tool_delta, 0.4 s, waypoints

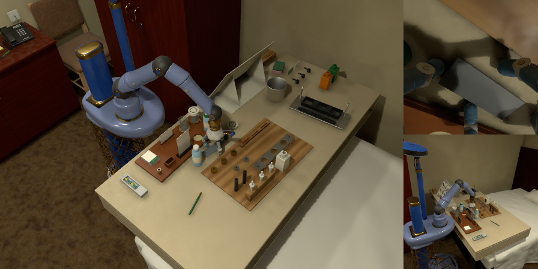R 2 1449 1217, 0 100 1, -67 1 -74, 68, tips 0 -42 145, 36 21 145, -36 21 145. Base. Camera 2332, -4 74 67, 100 5 0

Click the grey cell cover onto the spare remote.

R495494502501499500490t500504499i496498499m504497499 B500501501
